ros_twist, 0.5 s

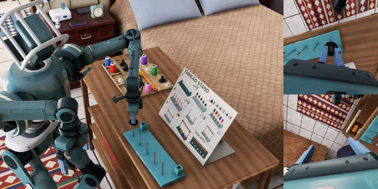R 414 -290 369, 0 0 -100, 0 100 0, 110. L 373 211 132, 0 0 -100, -41 91 1, 19. Base. Camera 953 -899 1220, -35 72 -60, 90 43 0

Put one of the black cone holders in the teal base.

right_twist: {linear: {x: 0.000, y: 0.000, z: 0.000}, angular: {x: 0.00, y: 0.00, z: 0.00}}
right_gripper: {position: 0.110}
left_twist: {linear: {x: 0.000, y: 0.000, z: -0.074}, angular: {x: -0.01, y: 0.00, z: 0.00}}
left_gripper: {position: 0.000}
cmd_vel: {linear: {x: 0.000, y: 0.000}, angular: {z: 0.000}}
